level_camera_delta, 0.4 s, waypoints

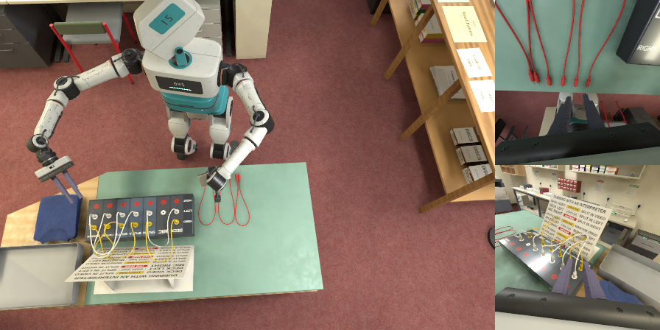R -676 1308 369, 49 49 -72, -83 1 -56, 26. L -131 1419 529, -15 87 47, -95 0 -30, 29. Base. Camera 1507, 2 93 37, 100 -2 0

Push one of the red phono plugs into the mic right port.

R500500500500500500500 L498571500500529500500 B500500500
